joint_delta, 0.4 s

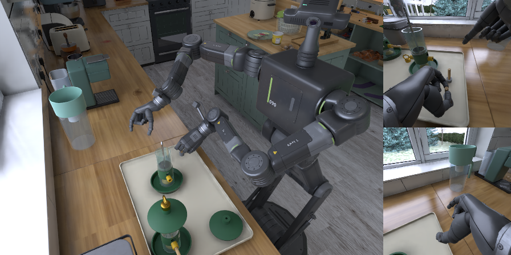R joints 96 67 -108 114 -143 59 -51, 536 -317 148, 44 38 -81, 65 -76 0, 47, tips 15 4 124, 15 89 125, 6 44 74, -10 41 66, -21 39 60. L joints 61 -10 -93 91 13 -88 134, 392 -235 54, 21 -53 -82, -93 -36 0, 0, tips 18 -34 106, 19 -55 108, 7 -43 66, -10 -41 59, -21 -40 54. Torso joints 389. Base. Camera 757 575 860, -36 -69 -62, -87 49 -3

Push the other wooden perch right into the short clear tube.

R500500500500500500500501t500500500i500500500m500500500r500500500l500500500 L514499523518515477485499t501497499i501504498m500499498r500500499l501500500
